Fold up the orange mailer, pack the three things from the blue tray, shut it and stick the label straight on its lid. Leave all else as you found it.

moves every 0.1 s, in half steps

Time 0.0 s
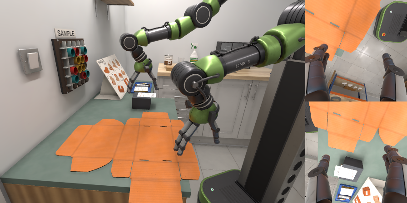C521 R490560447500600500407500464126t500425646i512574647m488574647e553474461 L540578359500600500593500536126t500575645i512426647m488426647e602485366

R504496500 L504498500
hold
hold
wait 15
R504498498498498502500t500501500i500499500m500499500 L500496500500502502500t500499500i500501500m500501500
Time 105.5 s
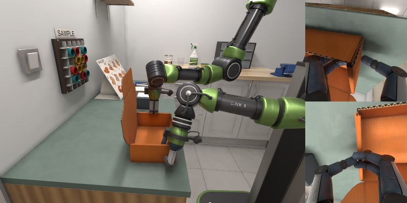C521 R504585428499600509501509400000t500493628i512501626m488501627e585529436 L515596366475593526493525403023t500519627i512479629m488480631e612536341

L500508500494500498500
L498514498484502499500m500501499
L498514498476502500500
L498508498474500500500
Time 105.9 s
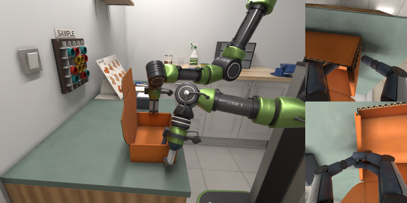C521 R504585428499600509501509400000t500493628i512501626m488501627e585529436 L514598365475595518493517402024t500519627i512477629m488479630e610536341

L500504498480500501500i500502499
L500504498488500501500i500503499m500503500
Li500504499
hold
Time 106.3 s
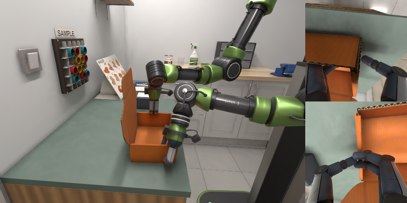C521 R504585428499600509501509400000t500493628i512501626m488501627e585529436 L514598365475596512493511401024t500519627i512477629m488479631e609536343

Lm500504499
Li500505499
Lt500499503i500500502m500501500
Lt500498503i500498502
hold
Lt500496501m500501500
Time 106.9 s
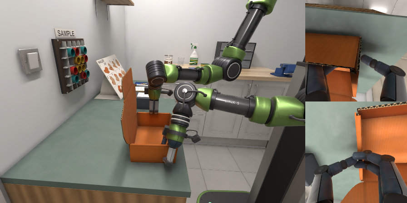C521 R504585428499600509501509400000t500493628i512501626m488501627e585529436 L514598365475596512493510401024t500518630i512475630m488478631e609536343

Lt500495500m500501500
Lt500495500m500501500
Lt500499499
Lt500495496i500505498m500506498
Lt500490493i500510497m500510496
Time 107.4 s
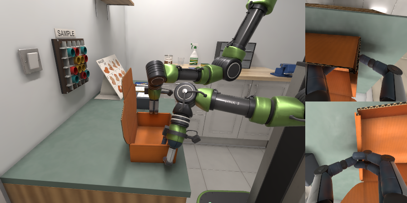C521 R504585428499600509501509400000t500493628i512501626m488501627e585529436 L514598365475596512493510401021t500514629i512475630m488478631e609536343

Lt500486490i500513495m500514494
Lt500487491
hold
Lt500488492i500511496
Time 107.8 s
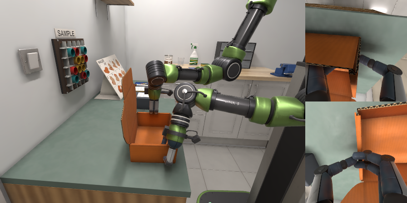C521 R504585428499600509501509400000t500493628i512501626m488501627e585529436 L514598365475596512493511401017t500513628i512477629m488480630e609536343

hold
L502500500500500500500
L502500500512500499500
L502500500524500498500
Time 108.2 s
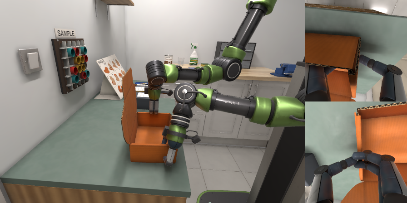C521 R504585428499600509501509400000t500493628i512501626m488501627e585529436 L514598365475596514493512401016t500512628i512479629m488481630e609536342

L502498500536500499500
L500496500542500499500
L500496500544500501500
L500494500544500501500t500490495i500509496m500511495
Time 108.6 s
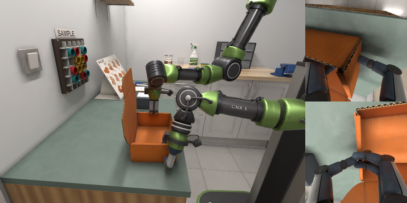C521 R504585428499600509501509400000t500493628i512501626m488501627e585529436 L515598365476592530493529405013t500511626i512479629m488481630e612536340

L500494502542500501500
L500494502538498499500t500492497m500512494
L498494502528498500500
Ri500503504 L498496504t500492498i500506498m500510495
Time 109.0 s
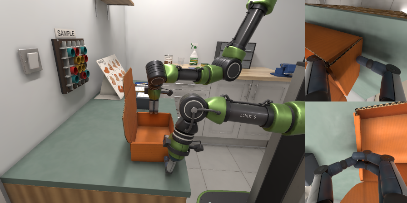C521 R504585428499600509501509400000t500493628i512501626m488501626e585529436 L515598365476583551493551414008t500509625i512484628m488484630e615536339

L498498506492500501500
L498500506474500500500i500506497
L498500506462500501500
L498500506458500501500
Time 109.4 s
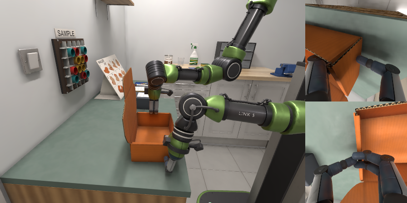C521 R504585428499600509501509400000t500493628i512501626m488501626e585529436 L515598365476587543493543410007t500508627i512485629m488485630e614536339

L498500506464500503500
L498498506472500502500t500490496i500507496m500510494
L498498506482500501500m500510495
Rt500500501 Li500506497
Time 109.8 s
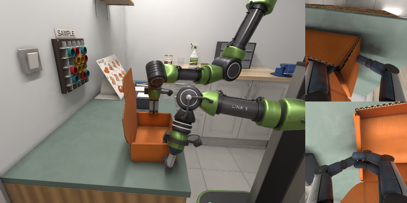C521 R504585428499600509501509400000t500493628i512501626m488501626e585529436 L515598365476593528493527404005t500508627i512486628m488487629e612536340

Rt500500501i500504504
Rt500500501
Rt500501500
Rt500501500
R504512502t500499500 L498500504
R506492502t500494501i500510505m500509505 L500500502
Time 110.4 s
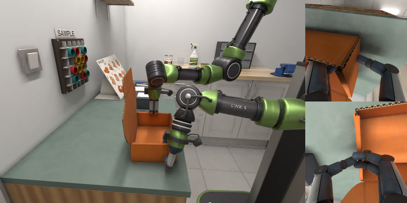C521 R504585428499600509501509400000t500492628i512501626m488501627e585529436 L515598365476593527493526404005t500508628i512486628m488487629e612536341

R506468502t500485502i500516505m500520505 L502500500
R504440502t500479501i500527504m500525504
R502418496498500500500t500482500m500518501
R498416468488498505500t500490500i500514500m500513500 Lt500491496i500507496
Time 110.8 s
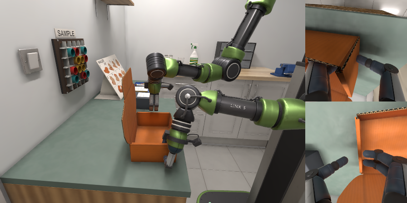C521 R504576428499600508501508400035t500472629i512525631m488524631e585530436 L515598365476593527492525404005t500507628i512485628m488486629e612536341

R493428434476496508500m500506500
R485452401465496509500
R477472377457498509500
R474486365450500508500t500501500
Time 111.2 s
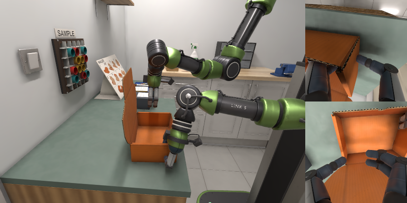C521 R502569415495600493503493400041t500470629i512529631m488528631e583528434 L515598365476593526493525404005t500507628i512485628m488486630e612536341

R476494361449500510500i500499500
R476496359447498510500
R478496361447498512500
R480500361447496510500
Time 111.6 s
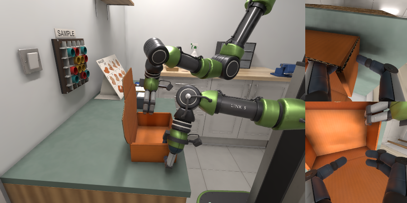C521 R497568389490592463505463407040t500471629i512528631m488528631e580527431 L515598365475593526493525404005t500507628i512485628m488486630e612536341

R484504365446496508500
R489510368446496506500
R495518372446494504500
R499522374446494504500
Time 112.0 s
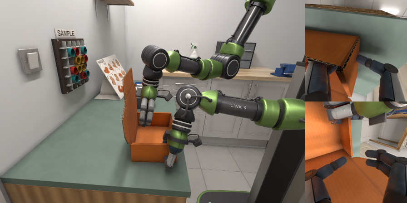C521 R495570368490578438509439421040t500471629i512528631m488528631e579525428 L515598365476593526493525404005t500507628i512485628m488486630e612536340

R502522384448494502500
R504516415462496501500
Li500508495
R503504482
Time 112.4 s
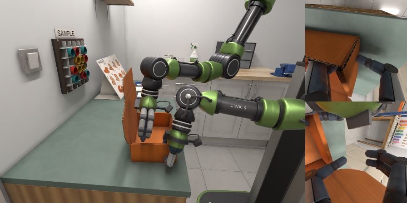C521 R496572354491565424510425435040t500471629i512528631m488528631e578525427 L515598365476593526493525404005t500507628i512485628m488486630e612536340

hold
hold
hold
R504512502
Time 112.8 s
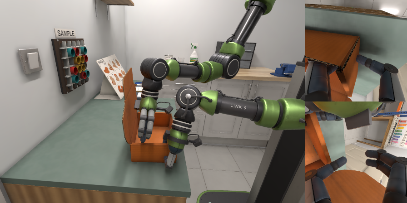C521 R496572354491564424510424435040t500471629i512528631m488528631e578525427 L515598365476593526493525404005t500507628i512485628m488486630e612536340

R506526502
R506532504
R504530502
R504524502 L502498502494500500500
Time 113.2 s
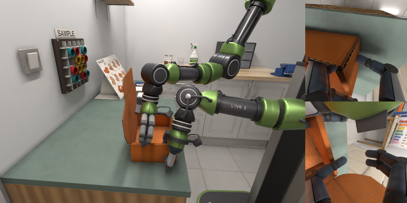C521 R496576354491564424510424435040t500471629i512528631m488528631e579525427 L515598365476593526493525404005t500507628i512485628m488486630e612536340

R502520502 L502498500488500501500
R502520502t500498501 L502498502482500501500
R502522500498500500500t500496502 L502498500478500500500
Rt500494503 L502498502478500500500t500490495i500510494m500511494
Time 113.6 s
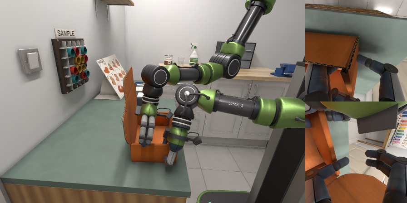C521 R496578354491565424511425435034t500477626i512528631m488528631e579525427 L515598364475595517493516402004t500508629i512485628m488487629e611536341

Rt500491504 L500498500480500499500
Rt500489505 L500498502486500501500
R504516500t500487505
Rt500486506
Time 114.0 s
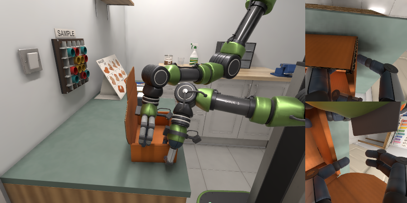C521 R496578354490565425511425434033t500478627i512528631m488528631e579525427 L515598364475596510493508401004t500508630i512486628m488488629e609536342

Rt500485506
Rt500484506
Rt500483506
Rt500483506 Lt500489493m500509495
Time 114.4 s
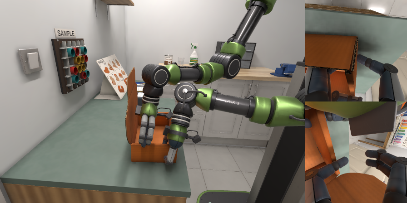C521 R496578354490565425511426434036t500475628i512528631m488528631e579525427 L515598364475596509493508401004t500508629i512486628m488487629e609536343

Rt500482505
hold
Rt500482505
hold
